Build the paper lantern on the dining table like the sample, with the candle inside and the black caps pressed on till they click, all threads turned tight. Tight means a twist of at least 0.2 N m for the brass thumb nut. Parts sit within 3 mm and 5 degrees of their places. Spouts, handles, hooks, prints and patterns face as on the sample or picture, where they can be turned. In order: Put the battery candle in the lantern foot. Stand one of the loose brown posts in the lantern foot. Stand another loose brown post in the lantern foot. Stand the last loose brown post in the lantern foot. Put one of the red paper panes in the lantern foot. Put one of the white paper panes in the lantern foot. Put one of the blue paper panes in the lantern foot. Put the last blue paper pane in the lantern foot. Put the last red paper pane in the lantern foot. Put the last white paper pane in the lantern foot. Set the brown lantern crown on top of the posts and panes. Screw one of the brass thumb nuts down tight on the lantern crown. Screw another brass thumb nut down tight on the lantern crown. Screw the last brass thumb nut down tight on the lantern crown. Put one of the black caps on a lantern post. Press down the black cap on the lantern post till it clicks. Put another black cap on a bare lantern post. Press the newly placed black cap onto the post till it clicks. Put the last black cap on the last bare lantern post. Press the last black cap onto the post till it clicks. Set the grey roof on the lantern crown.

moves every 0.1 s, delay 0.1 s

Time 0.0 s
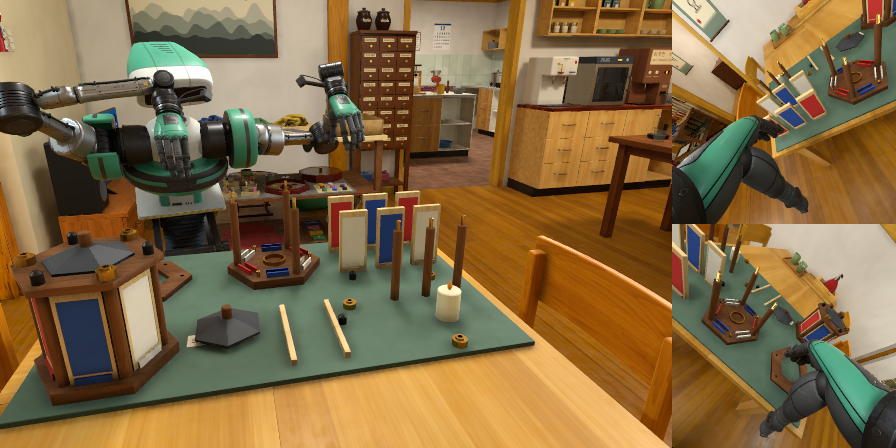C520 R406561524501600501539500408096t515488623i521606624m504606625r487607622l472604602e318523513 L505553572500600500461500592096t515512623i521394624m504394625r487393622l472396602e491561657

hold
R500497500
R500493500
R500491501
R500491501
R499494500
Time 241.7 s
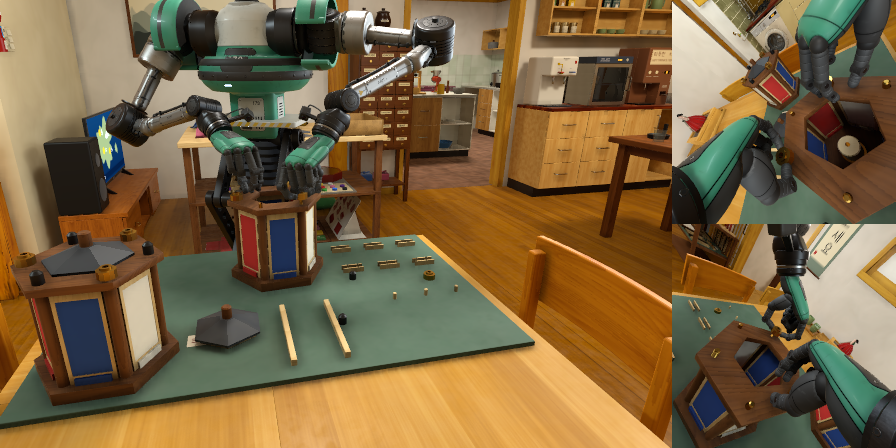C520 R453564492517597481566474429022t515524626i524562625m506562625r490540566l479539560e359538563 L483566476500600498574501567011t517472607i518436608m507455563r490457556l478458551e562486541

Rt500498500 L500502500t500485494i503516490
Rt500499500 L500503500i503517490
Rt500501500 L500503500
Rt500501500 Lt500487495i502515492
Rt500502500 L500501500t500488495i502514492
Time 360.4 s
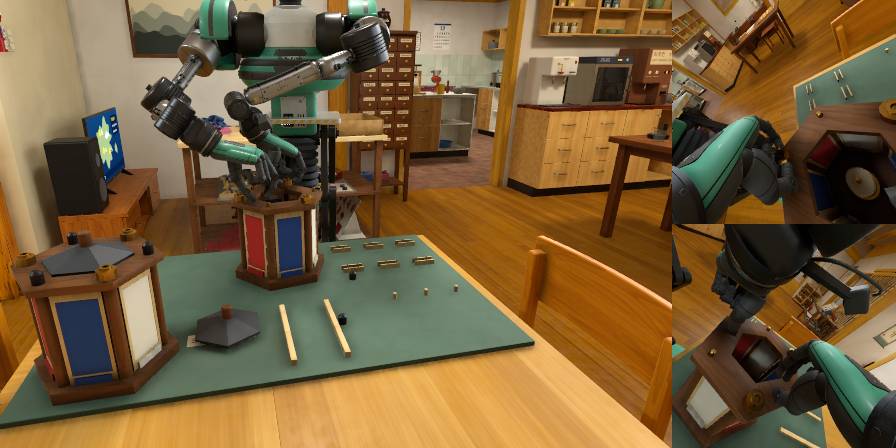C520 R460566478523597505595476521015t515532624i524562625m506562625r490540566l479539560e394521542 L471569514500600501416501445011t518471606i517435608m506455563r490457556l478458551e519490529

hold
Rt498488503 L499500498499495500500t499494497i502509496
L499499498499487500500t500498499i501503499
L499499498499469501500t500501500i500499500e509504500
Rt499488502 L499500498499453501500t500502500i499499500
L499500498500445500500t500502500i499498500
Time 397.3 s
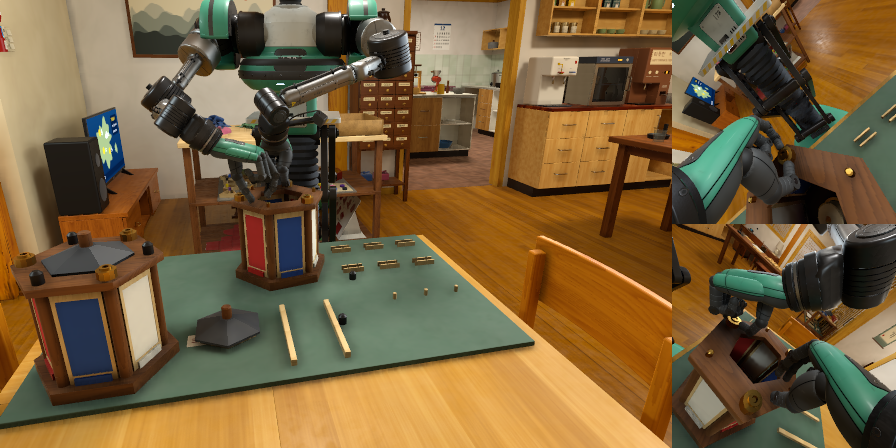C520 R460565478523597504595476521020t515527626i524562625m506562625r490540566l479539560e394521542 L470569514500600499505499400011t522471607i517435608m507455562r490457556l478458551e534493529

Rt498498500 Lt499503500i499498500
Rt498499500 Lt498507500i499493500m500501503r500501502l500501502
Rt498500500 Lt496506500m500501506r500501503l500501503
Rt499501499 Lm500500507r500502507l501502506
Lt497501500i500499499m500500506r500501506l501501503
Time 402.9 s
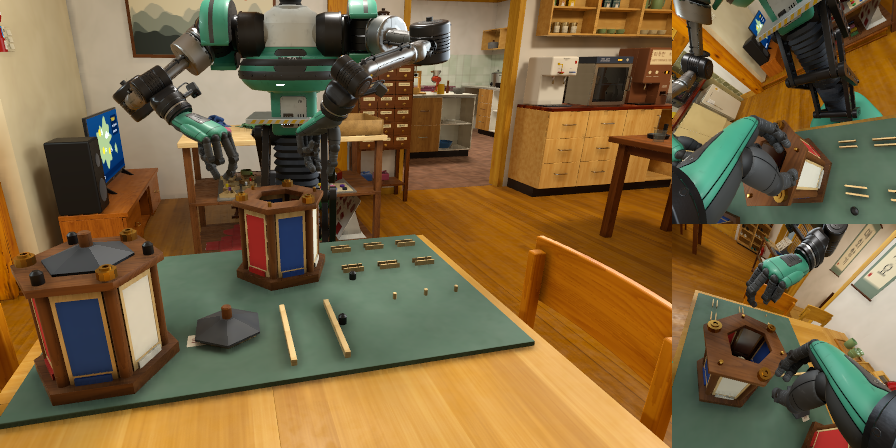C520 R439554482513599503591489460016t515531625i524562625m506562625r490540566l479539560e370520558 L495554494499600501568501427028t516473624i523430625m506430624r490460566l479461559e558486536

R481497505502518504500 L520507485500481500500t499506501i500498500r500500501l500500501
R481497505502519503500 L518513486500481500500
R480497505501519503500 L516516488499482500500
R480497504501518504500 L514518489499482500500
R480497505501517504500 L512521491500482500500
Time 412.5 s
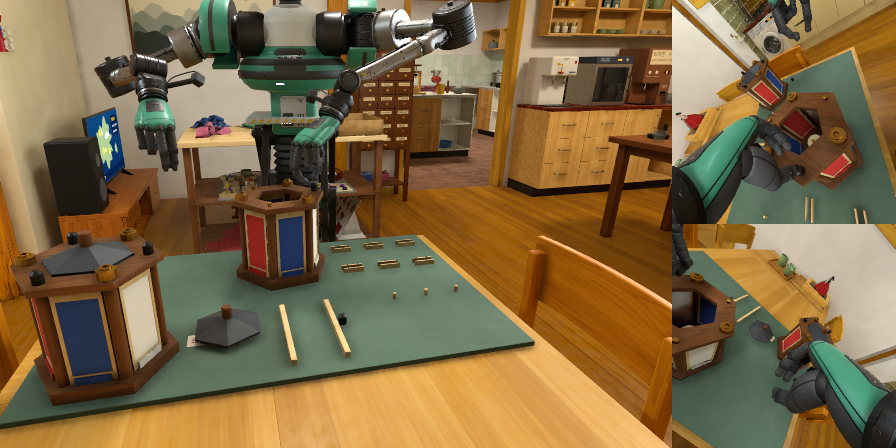C520 R411550488500600500536500407016t515531625i524562625m506562625r490540566l479539560e350506577 L485560498500600501574499567021t516470625i523435625m506434625r490460566l478461560e575476547

hold
hold
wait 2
L500501500
L501503500
L501504500
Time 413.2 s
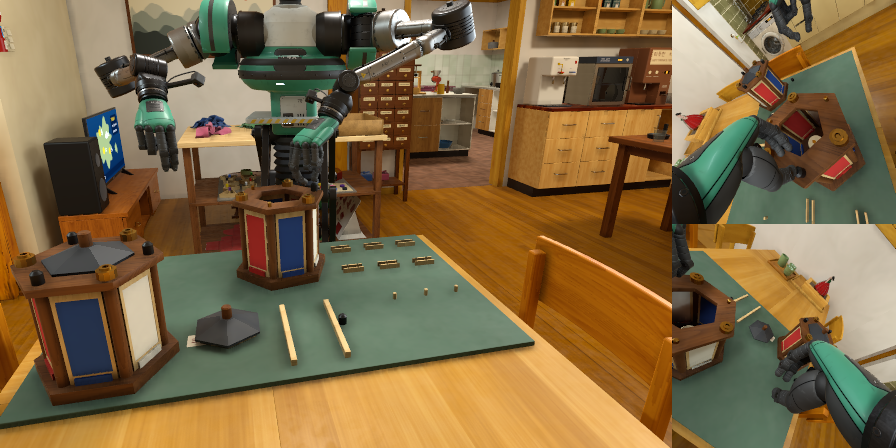C520 R411550488500600500536500407016t515531625i524562625m506562625r490540566l479539560e350506577 L485560498500600501574499567020t515471625i524436626m506436625r490460566l478461560e574477546

L501505500
L501507500
L501509500500500501500
L501511500
L501513500500500500500
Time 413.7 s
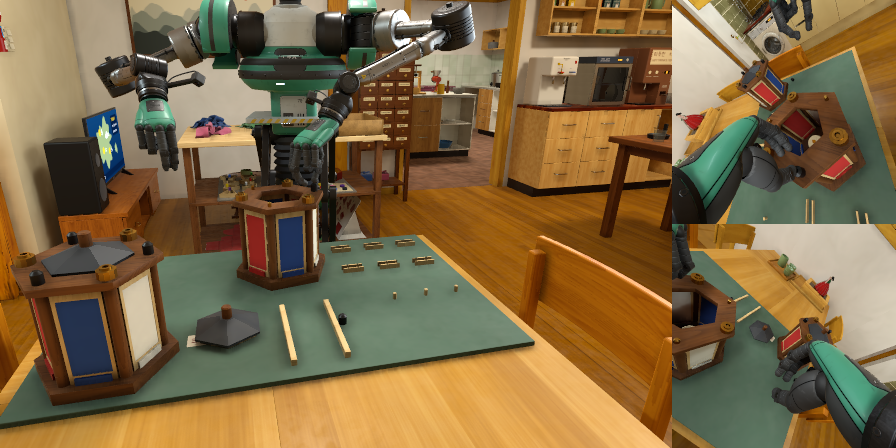C520 R411550488500600500536500407016t515531625i524562625m506562625r490540566l479539560e350506577 L485560498499600501574500567020t515471624i524436626m506436625r490460566l478461560e574477546

L501515500
L502517500
L502519500
L500501498
hold
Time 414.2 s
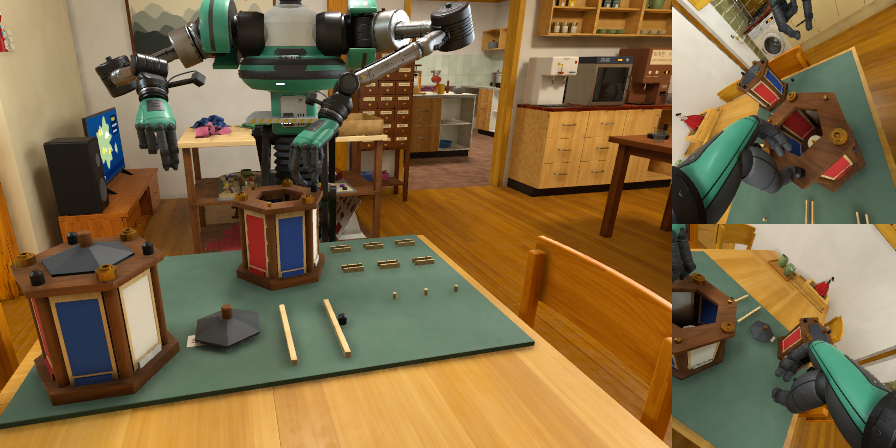C520 R411550489500600500536500407016t515531625i524562625m506562625r490540566l479539560e350506577 L485561498500600501574500567021t514472624i524436626m506436625r490460566l478461560e574477546

hold
hold
hold
hold
L500495500
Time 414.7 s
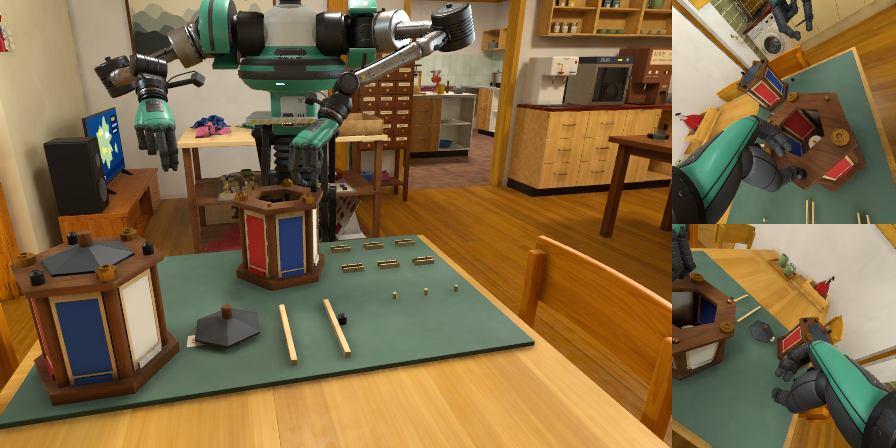C520 R411550488500600500536500407016t515531625i524562625m506562625r490540566l479539560e350507577 L485561498500600501574500567021t515471625i524436626m506436625r490460566l478461560e574477546

L500490500
L500486500
L500488500
L500492500
hold
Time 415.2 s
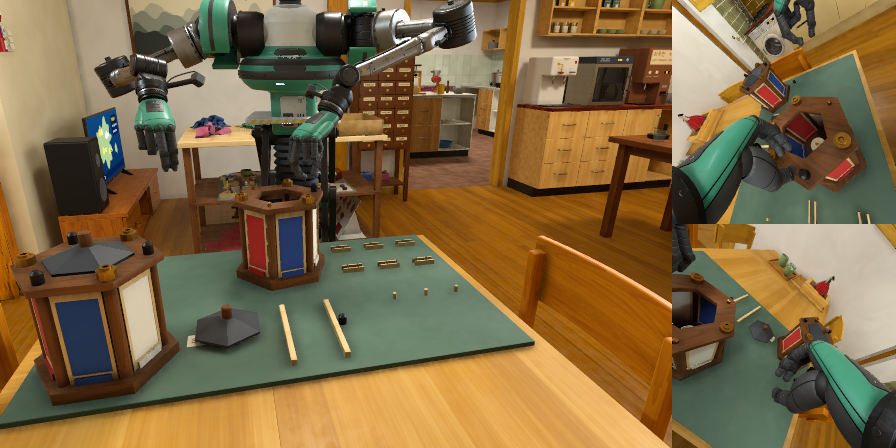C520 R411550488500600500536500407016t515531625i524562625m506562625r490540566l479539560e350506577 L485556498499600501574500567020t515471625i524436626m506436625r490460566l478461560e575476547

hold
hold
B500500503
B501500512
B503500525
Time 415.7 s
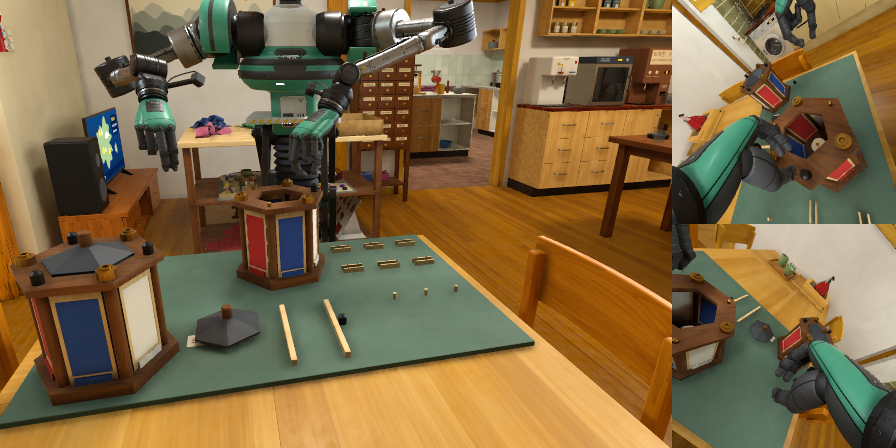C520 R411550488500600500536500407016t515531625i524562625m506562625r490540566l479539560e350506577 L485556498499600501574500567020t515471625i524436626m506436625r490460566l478461560e575475547

B504499539
B505499550
B507499560
B508499568
B508499573
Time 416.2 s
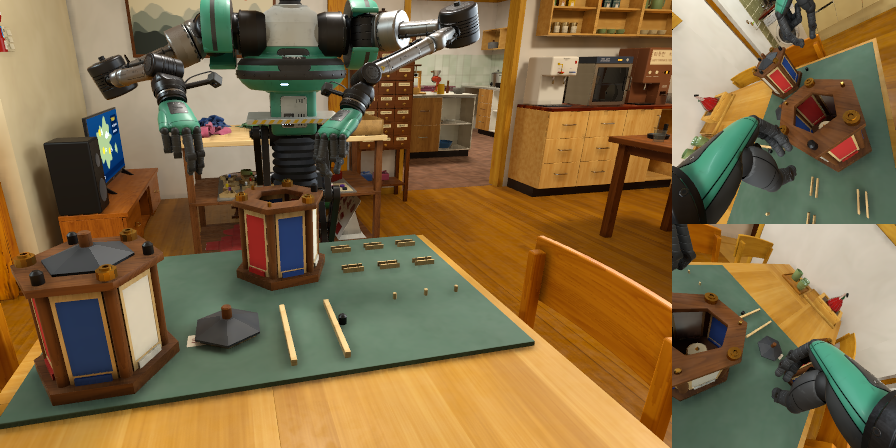C520 R429550478500600500550500413016t515531625i524562625m506562625r490540566l479539560e356506557 L501555499499600501563500578020t515471625i524436626m506436625r490460566l478461560e582475561

B508499576
B508499577
B508499576
B507499571
B507499564
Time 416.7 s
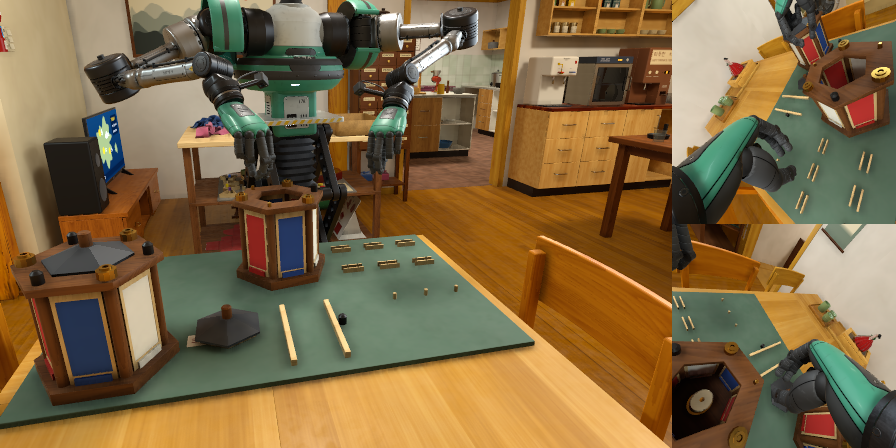C520 R465550467500600500572500430016t515531625i524562625m506562625r490540566l479539560e373507523 L528556507499600501539500592020t515471625i524436626m506436625r490460566l478461560e589475590

B506499555
B505499544
B503499532
B502500519
hold
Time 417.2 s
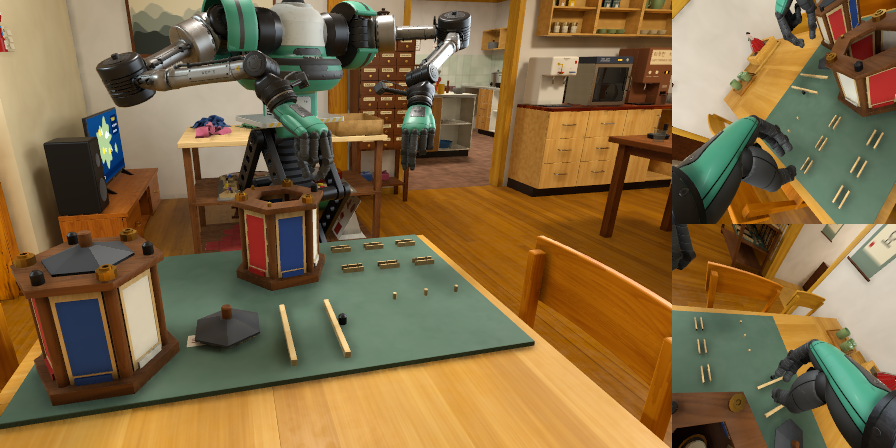C520 R491550466500600500583500445016t515531625i524562625m506562625r490540566l479539560e389507503 L545556517499600500521500598020t515471625i524436626m506436625r490460566l478461560e590475609

hold
hold
hold
R501506496500501500500i500501500m500501500
R503513491500503500500t500494500i500507500m500507500
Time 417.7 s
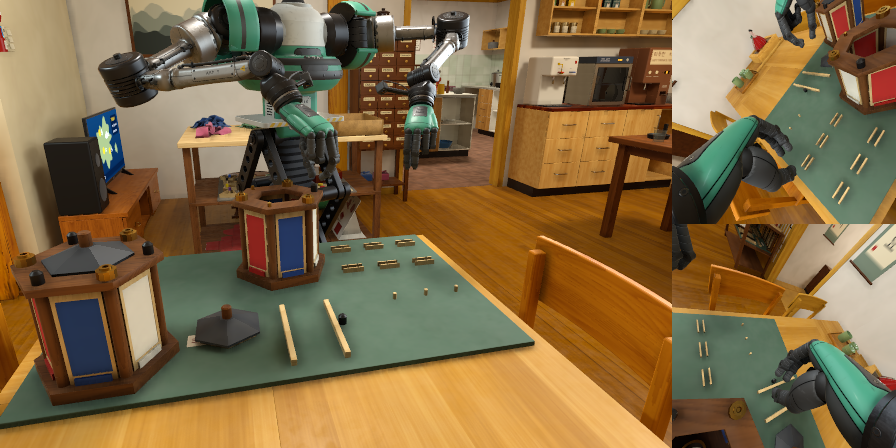C520 R492550466500600500584500446016t515531625i524562625m506562625r490540566l479539560e391506502 L546556518499600500520500598020t515471625i524436626m506436625r490460566l478461560e590475611

R506523484500506500500t500491500i500509500m500509500
R508531478500508500500t500492499
R509538474500510500500i500504500m500504500
R509541472499512500500
R510542472499514500500t500499500
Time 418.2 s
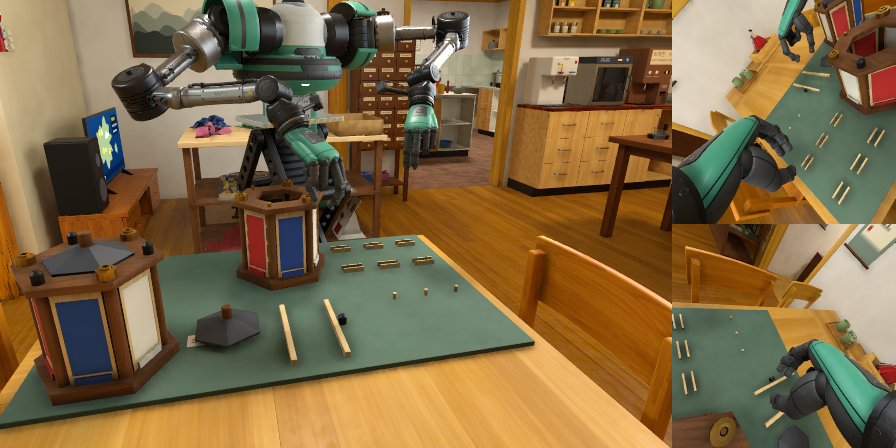C520 R495563457500600500577501437033t515523624i524571626m506571625r490540566l479539560e398515503 L546556518499600500520500598020t515471625i524436626m506436625r490460566l478461560e590475610

R510542472499514500500
R510542471499514500500
R510542471499514500500
R509541474499513500500
R508539477499511501500
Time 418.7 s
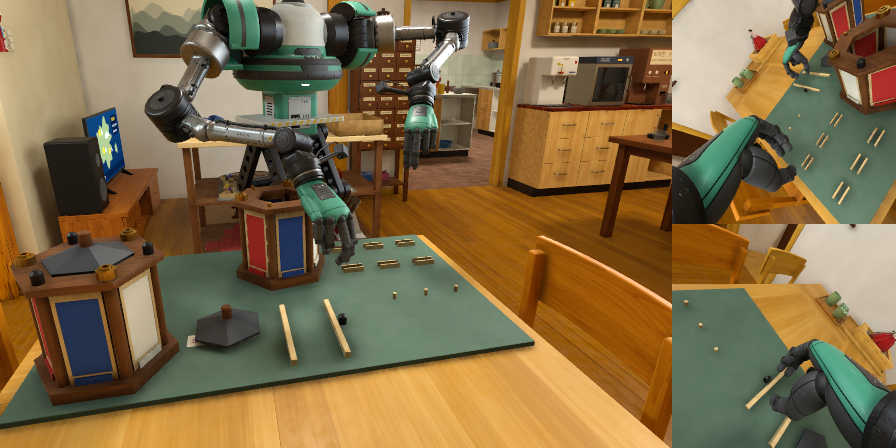C520 R500586442499600500559501420035t515522624i524571626m506572625r490540566l479539560e414526504 L546556518499600500520500598020t515471625i524436626m506436625r490460566l478461560e590475610

R506534483499508500500
R504529489499506500500
R501522495498504500500
R500514498499503500500
R500507499
